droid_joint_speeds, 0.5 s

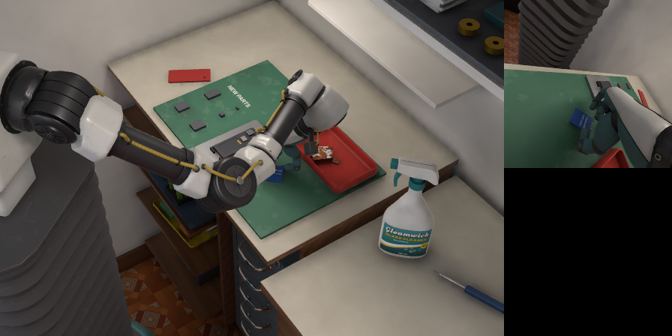R joints 17 48 77 83 -106 -99, 367 -452 916, 0 1 -100, -12 99 1, 24, tips 16 20 106, 16 74 108, 6 44 74, -10 40 66, -21 39 60. Torso joints 442. Base. Camera -760 -795 2172, 64 23 -73, 33 -94 -1

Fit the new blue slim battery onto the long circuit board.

[0.04, -0.08, -0.12, -0.12, 0.00, -0.12, 0.75, 0.000, 0.000, 0.000, 0.000, 0.000, 0.000, 0.000, 0.000, 0.000, 0.000, 0.000, 0.000, 0.000, 0.000, 0.000, 0.000, 0.000, 0.000, 0.000]
